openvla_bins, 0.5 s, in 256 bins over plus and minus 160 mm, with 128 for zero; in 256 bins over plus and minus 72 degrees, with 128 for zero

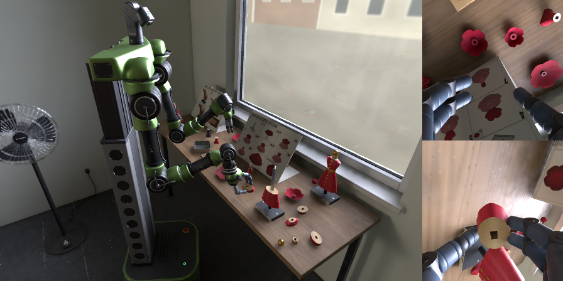R 178 234 1290, 60 54 59, 46 -84 30, 33, tips 0 -25 145, 12 25 146, -12 25 147. L 122 -80 1633, 19 80 57, 6 -59 81, 52, tips 0 35 146, 12 -34 147, -12 -34 147. Base. Camera 1737, -2 -87 -49

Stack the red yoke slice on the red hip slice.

136 96 107 168 183 153 37 128 128 128 128 128 128 128 128 128 79 96 216 133 92 109 103 128 128 128 128 128 128 128 128 128 128 128 128
